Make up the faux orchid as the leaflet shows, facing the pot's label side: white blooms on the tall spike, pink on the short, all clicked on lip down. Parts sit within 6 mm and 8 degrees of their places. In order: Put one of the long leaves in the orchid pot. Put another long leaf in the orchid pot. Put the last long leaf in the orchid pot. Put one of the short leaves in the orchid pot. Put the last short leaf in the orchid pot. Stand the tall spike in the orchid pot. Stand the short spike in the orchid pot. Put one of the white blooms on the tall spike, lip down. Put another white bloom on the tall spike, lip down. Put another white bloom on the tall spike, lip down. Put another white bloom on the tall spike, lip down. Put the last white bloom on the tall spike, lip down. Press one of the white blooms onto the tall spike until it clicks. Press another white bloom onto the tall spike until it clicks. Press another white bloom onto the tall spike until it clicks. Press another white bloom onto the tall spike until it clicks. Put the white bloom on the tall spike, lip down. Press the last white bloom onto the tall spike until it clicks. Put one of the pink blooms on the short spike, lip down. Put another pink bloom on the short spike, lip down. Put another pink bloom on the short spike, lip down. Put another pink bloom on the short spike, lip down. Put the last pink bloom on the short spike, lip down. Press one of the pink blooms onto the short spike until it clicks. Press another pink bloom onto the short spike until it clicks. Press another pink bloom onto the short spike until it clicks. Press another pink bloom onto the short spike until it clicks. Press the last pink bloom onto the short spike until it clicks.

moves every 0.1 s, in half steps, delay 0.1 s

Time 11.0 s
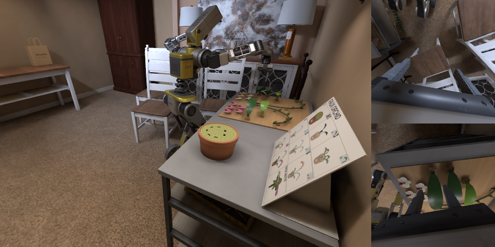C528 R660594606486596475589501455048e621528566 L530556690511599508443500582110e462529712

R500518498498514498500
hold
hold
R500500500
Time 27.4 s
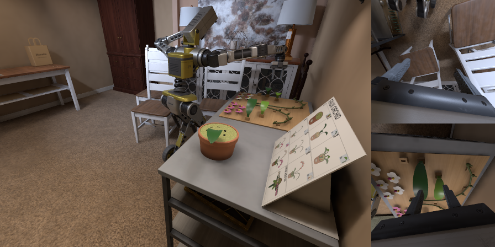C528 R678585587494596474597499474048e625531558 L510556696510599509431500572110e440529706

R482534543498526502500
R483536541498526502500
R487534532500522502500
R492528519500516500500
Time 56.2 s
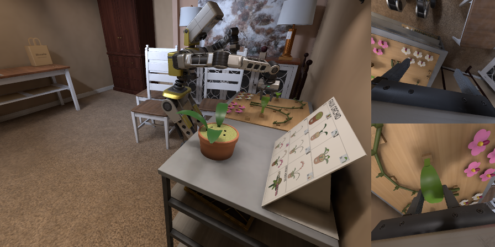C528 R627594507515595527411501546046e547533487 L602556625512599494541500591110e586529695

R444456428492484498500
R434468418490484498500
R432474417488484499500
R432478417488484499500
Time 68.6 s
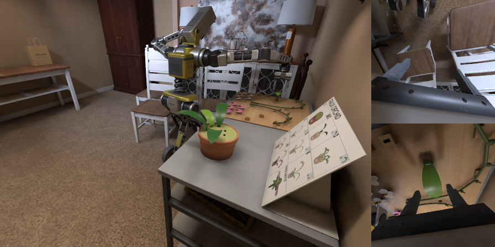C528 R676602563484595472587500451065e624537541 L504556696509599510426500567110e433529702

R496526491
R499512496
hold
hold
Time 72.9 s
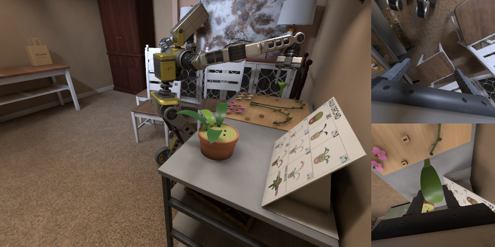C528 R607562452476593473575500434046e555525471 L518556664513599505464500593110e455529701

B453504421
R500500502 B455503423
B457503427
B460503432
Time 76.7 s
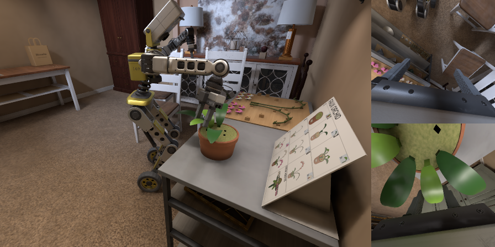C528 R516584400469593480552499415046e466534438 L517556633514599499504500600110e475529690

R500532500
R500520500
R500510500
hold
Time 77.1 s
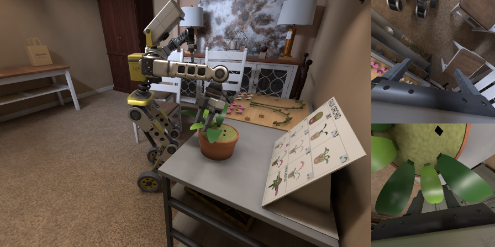C528 R516589400468593480552499415046e466536437 L517556633514599499504500600110e475529690

hold
R500504500500500500510
R500502500500500500509
hold
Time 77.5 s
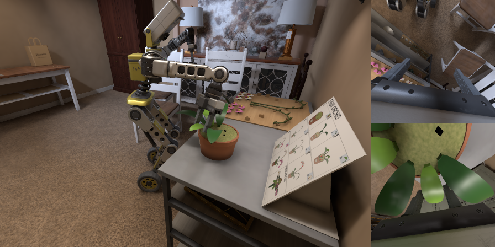C528 R516590400469593480552499415055e466536437 L517556633514599499504500600110e475529690

hold
R500500500
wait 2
R505480503
R512462509500500500476
R514460509
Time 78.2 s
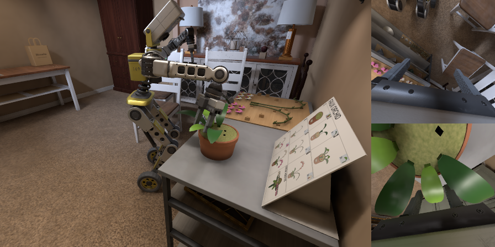C528 R517586401469593480552499415037e467535438 L517556633514599499504500600110e475529690

R511470507
R505482503
hold
R500500500
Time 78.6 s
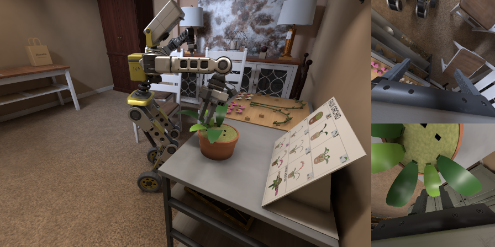C528 R519582402469593480552499415031e468533438 L517556633514599499504500600110e475529690

hold
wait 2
B502500503
B509500512
B518500526
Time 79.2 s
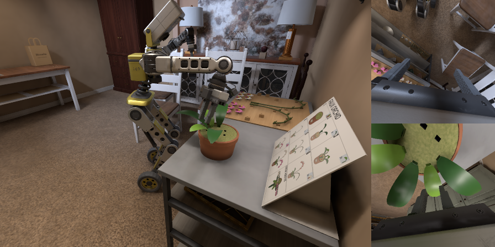C528 R524582404469593479554499416031e471533439 L517556634514599500501500600110e475529691

R506500501 B528501540
L502502502 B537502551
R503500503 B543503561
B548503569
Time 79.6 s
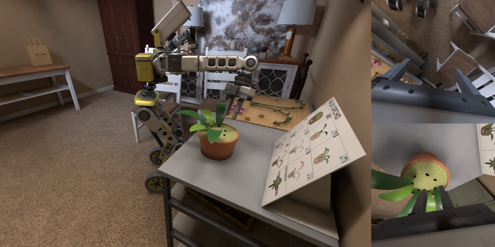C528 R559582417472593475565499424031e504533445 L521556645514599502488500599110e471529695

R502500502 B551503574
B553503576
L500500500 B553504575
B551504572
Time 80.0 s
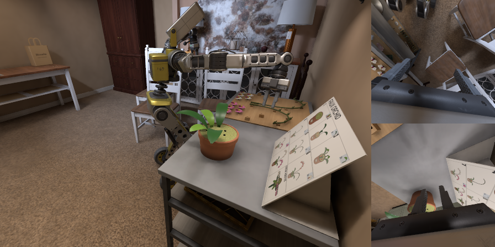C528 R612582450478593470580499440031e552533465 L524556663513599505466500594110e464529701

B547503567
B541502560
B534502549
R498498498 B526501537
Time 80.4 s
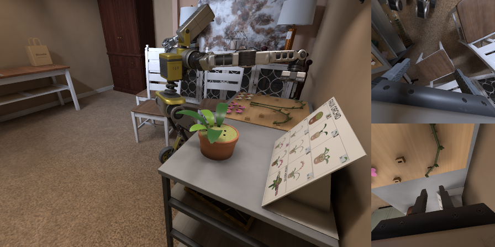C528 R648582484484593466589499455031e586533488 L523556678512599507450500586110e457529704

B517500524
R497500495 B508500511
L500498498
hold
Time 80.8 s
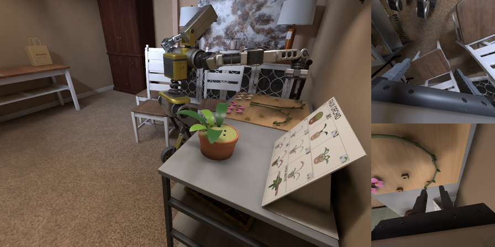C528 R656582493486593465591499459031e594533494 L523556681512599507446500584110e456529705

hold
hold
hold
R497502503502508500500
R496506509504518501500
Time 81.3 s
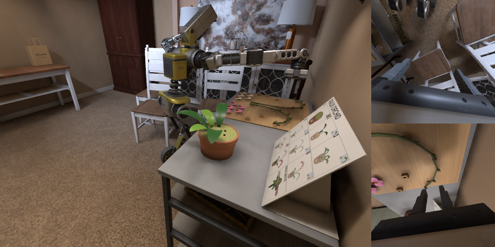C528 R655582493485593466591499459031e594533494 L523556681512599507446500584110e456529705

R492510519504528501500
R490514528503534503500
R486520534503536505500
R485522538501536506500
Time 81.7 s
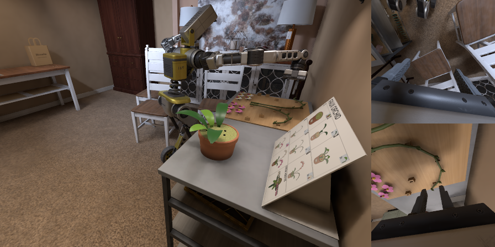C528 R654584497477593472580502440031e596533497 L523556681512599507446500584110e456529705

R485522540501538506500
R485522542500538508500
R486522542498536508500
R486520544498536508500
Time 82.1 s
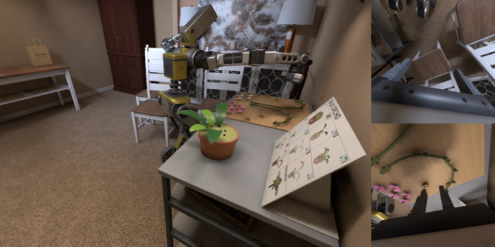C528 R650590507464591481558506419031e599534502 L523556681512599507446500584110e456529705

R486518544499536506500
R486518542499538506500
R488518542499538506500
R488516544498536508500
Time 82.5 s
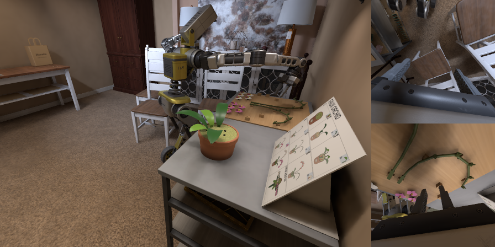C528 R648593515457590489536507407031e602536505 L523556681512599507446500584110e456529705

R488516544498536508500
R488514544499536506500
R490514543501538506500
R490512543501538506500
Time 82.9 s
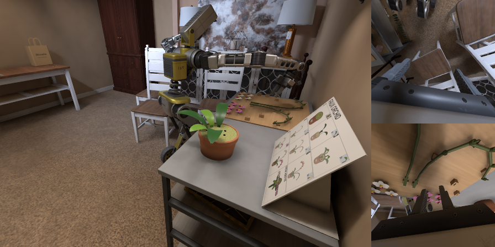C528 R645596525451587501510507401031e603538507 L523556681512599507446500584110e456529705

R490512543500536508500e501502504
R490512543500536508500
R493514541500536508500
R491516541500536510500
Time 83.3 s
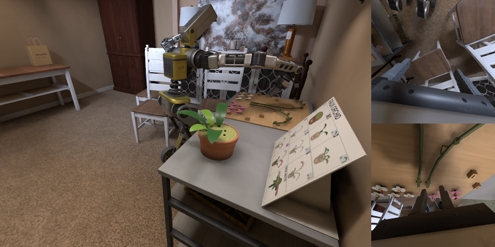C528 R643599534448584515482506402031e603539508 L523556681512599507446500584110e456529705

R491518539502536511500
R492520535501534513500
R494524525499530512500
R498526520499526512500
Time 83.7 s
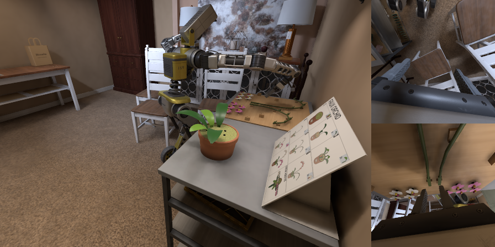C528 R642603542447580528457504410031e604542508 L523556681512599507446500584110e456529705

R497522512500518510500
R499516506499512506500
R500508502500506502500
hold
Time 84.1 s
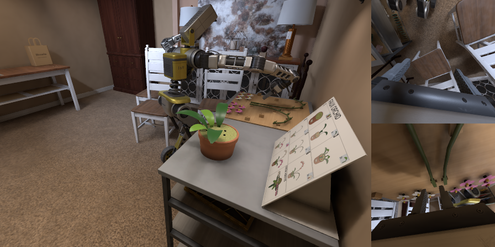C528 R641607544446577534446500416031e604544509 L523556681512599507446500584110e456529705

R500500500
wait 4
R498500498
hold
hold
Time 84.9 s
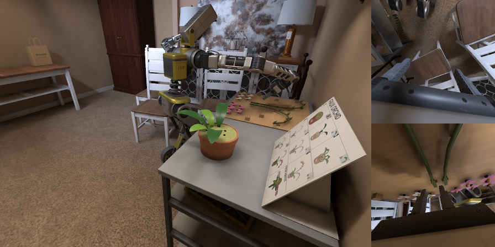C528 R641607544446577535446500416031e604544508 L523556681512599507446500584110e456529705

hold
R500518500
R500536500
R502548500
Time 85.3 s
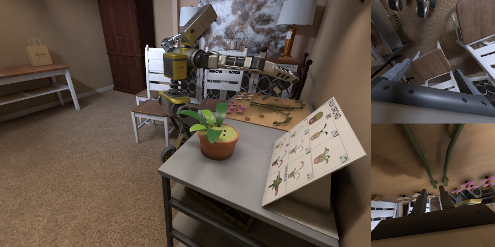C528 R641611544446577535446500416031e604546509 L523556681512599507446500584110e456529705

R502548500
R500540500
R500528500
R500514500
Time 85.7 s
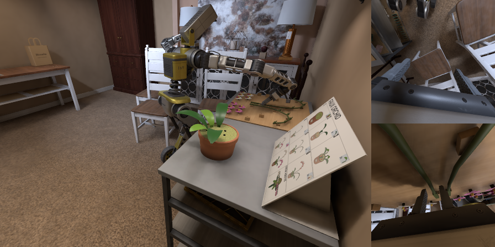C528 R641620544446576535446500416031e605550512 L523556681512599507446500584110e456529705

hold
hold
R500500498500500500470
hold
hold
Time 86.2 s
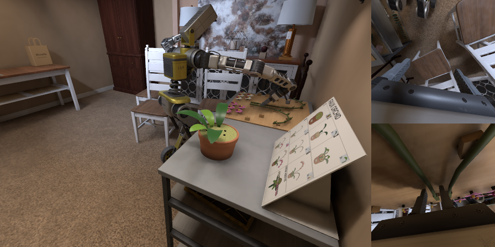C528 R641620544446577535446500416008e605550513 L523556681512599507446500584110e456529705

hold
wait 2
R500474500500498498500
R504448501501498494500
R513434505504496480500
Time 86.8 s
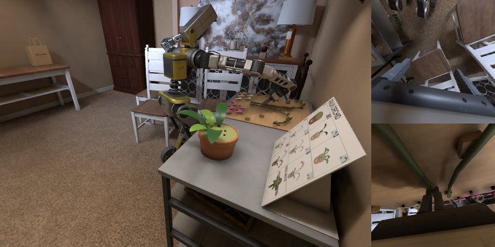C528 R641617544446577534447501415007e605547510 L523556681512599507446500584110e456529705

R521432505507492469500
R529436507506488462500e476460460
R533444507504488462500e482466471
R535450510502488464500
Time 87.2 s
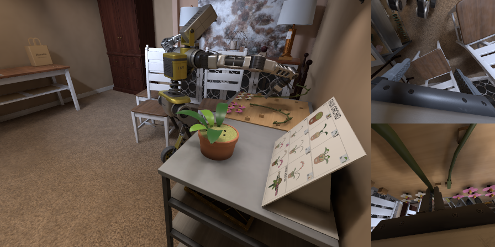C528 R647602545465587534456517412007e600539502 L523556681512599507446500584110e456529705

R537452508500488463500
R539452509498486463500
R537454508498484465500
R537454510498484465500
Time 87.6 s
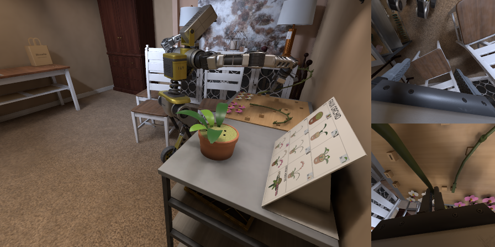C528 R654593547484594531469525408007e598536499 L523556681512599507446500584110e456529705

R537454510498484465500
R537452510496484462500
R535450510498484465500
R535450510498482465500
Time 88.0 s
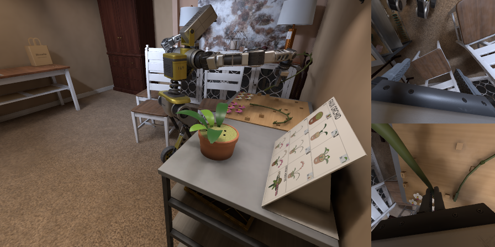C528 R662583549506596528488529405007e596534497 L523556681512599507446500584110e456529705

R534450512498482465500
R532448511500484465500
R532444511500484463500
R532444511500484463500
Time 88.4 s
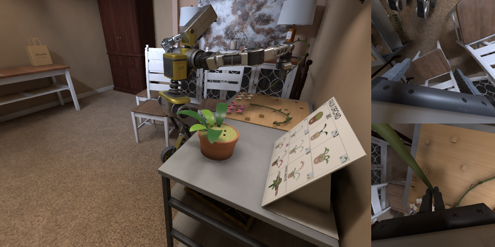C528 R669572551526592529507528404007e595533496 L523556681512599507446500584110e456529705

R532444511500484463500
R532444511500486463500
R530442511500486463500
R528442510498488463500
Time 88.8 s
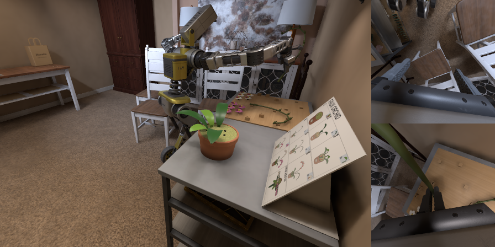C528 R676559553547582532525523406007e594532494 L523556681512599507446500584110e456529705

R526446510498490463500e494494492
R523456507497492467500
R518468504494494472500
R512480503495496478500
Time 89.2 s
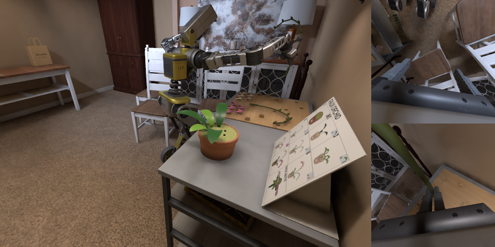C528 R682548555565568534538510408007e592532493 L523556681512599507446500584110e456529705

R505488503497498487500
R502496500499498494500
hold
R500502500500500500500
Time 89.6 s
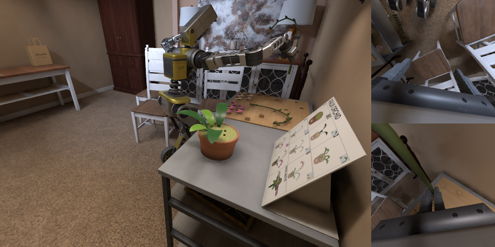C528 R683547555569564534540506408007e592532492 L523556681512599507446500584110e456529705

hold
B499500499
B494500494
B485500483
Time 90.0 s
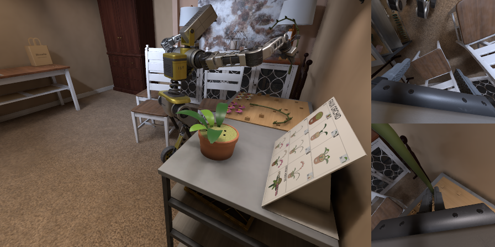C528 R682547555569564534539506408007e591532491 L523556681512599507446500584110e456529705

B474501471
R497496493 L498498498 B463501459
B454502449
R497498495 B447503440
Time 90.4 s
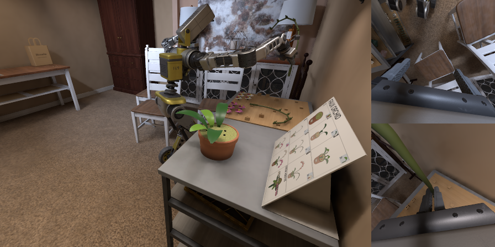C528 R668547531572564527530506405007e567532474 L522556672512599506455500589110e458529701

L500500498 B441504433
B436504428
R498498500 B433505424
B432505423
